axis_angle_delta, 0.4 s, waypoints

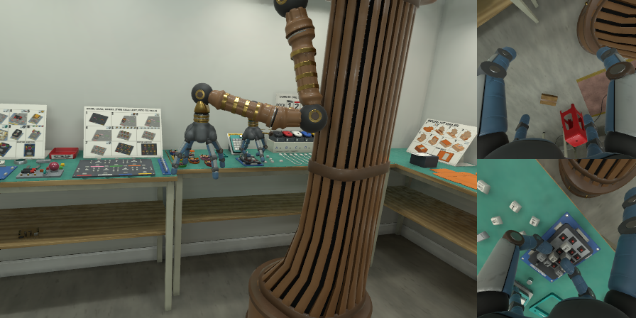R 537 -46 820, -3 -9 -100, 34 94 -9, 30, tips 0 -25 163, 144 0 159, 0 25 163, -144 0 159. L 199 538 915, 0 0 -100, 0 -100 0, 195, tips 0 110 179, 110 0 179, 0 -110 179, -110 0 179. Base. Camera -855 1211 1276, 75 -62 -25, -62 -78 7

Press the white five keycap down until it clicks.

right position: 0.0 0.1 -1.0; rotation: -0.97 0.22 0.13 0.1; gripper: 3.0; thumb: 0.0 0.0 0.0; index: 0.1 0.0 -0.1; middle: 0.0 0.0 0.0; ring: -0.1 0.0 -0.1
base: 0.0 0.0 0.0
